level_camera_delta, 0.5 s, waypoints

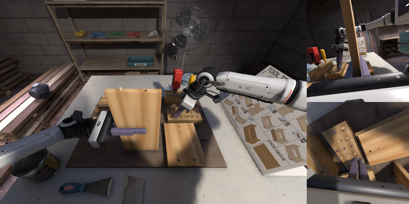R 120 458 396, -27 95 16, -50 0 -87, 6. L -38 354 244, 100 0 -1, -1 0 -100, 15. Base. Head 0 43. Camera 527, 0 68 73, 100 0 0

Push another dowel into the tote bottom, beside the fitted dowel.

R500486500500500500494 L500501500500500500485 B500500500 E501500
